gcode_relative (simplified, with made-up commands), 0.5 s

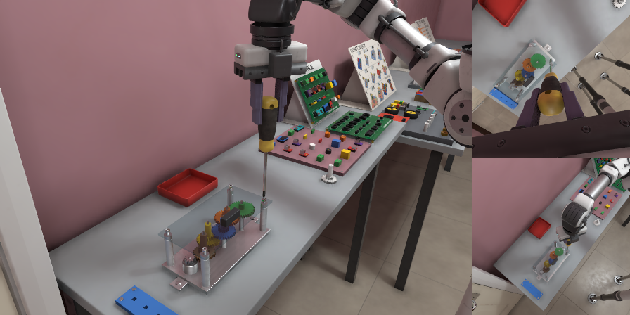R 470 298 1061, 1 -1 -100, -24 -97 1, 31. Base. Camera 12 692 1275, 73 -52 -44, -58 -82 1

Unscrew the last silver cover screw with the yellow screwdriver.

G91 G1 X1.5 Y0.7 Z-0.4 A0.1 B-0.6 C-62.3 S21.6
